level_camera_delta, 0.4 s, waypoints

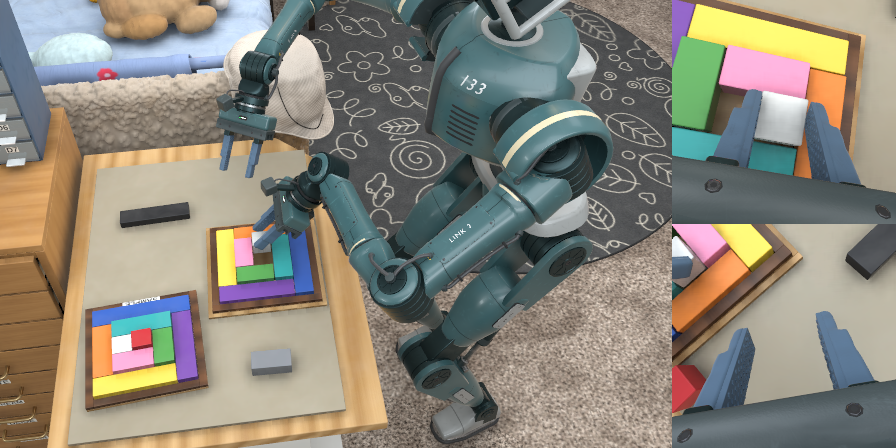R -202 1059 1078, -23 78 -58, -93 0 37, 48. L -146 1098 930, -65 76 -9, -14 1 99, 34. Base. Camera 1163, 0 75 66, 100 0 0

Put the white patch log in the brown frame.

R500499500 L500510502500501500466 B499500500
